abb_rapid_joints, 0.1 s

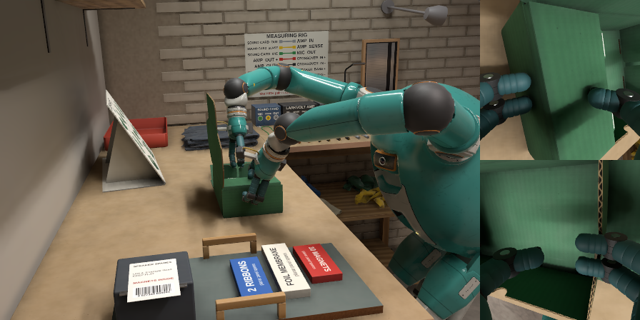R joints 130 66 -89 94 -63 68 -38, 560 -92 70, 5 36 -93, 2 -93 -36, 26, tips 0 -22 130, 12 21 131, -12 21 131. L joints 136 79 -104 112 -67 34 -45, 564 95 70, 31 -58 -75, -22 -81 54, 48, tips 0 33 130, 12 -32 131, -12 -32 131. Torso joints 341. Base. Camera 749 1202 455, -14 -95 -27, -99 16 -3
T_ROB_R: MoveAbsJ [129.8,66.4,-88.9,94.3,-62.9,67.7,-38.5], vmax, fine, tool0;
T_ROB_R: g_MoveTo 26.0;
T_ROB_R: Set_thumb [0.0,-22.4,129.7];
T_ROB_R: Set_index [11.5,20.7,130.7];
T_ROB_R: Set_middle [-11.5,20.8,130.6];
T_ROB_L: MoveAbsJ [135.9,79.0,-104.4,111.5,-67.2,34.1,-45.3], vmax, fine, tool0;
T_ROB_L: g_MoveTo 47.7;
T_ROB_L: Set_thumb [0.0,32.7,129.9];
T_ROB_L: Set_index [11.5,-32.1,131.0];
T_ROB_L: Set_middle [-11.5,-32.1,130.9];
Set_torso [341.5];
Set_base [0.0,0.0,0.0];

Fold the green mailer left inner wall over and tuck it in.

T_ROB_R: MoveAbsJ [127.8,66.4,-89.0,94.1,-62.2,66.3,-39.8], vmax, fine, tool0;
T_ROB_R: g_MoveTo 33.3;
T_ROB_R: Set_thumb [0.0,-22.3,129.1];
T_ROB_R: Set_index [11.5,29.3,135.6];
T_ROB_R: Set_middle [-11.5,27.1,134.0];
T_ROB_L: MoveAbsJ [145.1,71.1,-113.2,113.5,-90.3,37.9,-19.9], vmax, fine, tool0;
T_ROB_L: g_MoveTo 47.1;
T_ROB_L: Set_thumb [0.0,32.2,130.1];
T_ROB_L: Set_index [11.5,-31.8,130.9];
T_ROB_L: Set_middle [-11.5,-32.3,130.2];
Set_base [-0.1,-0.1,0.0];
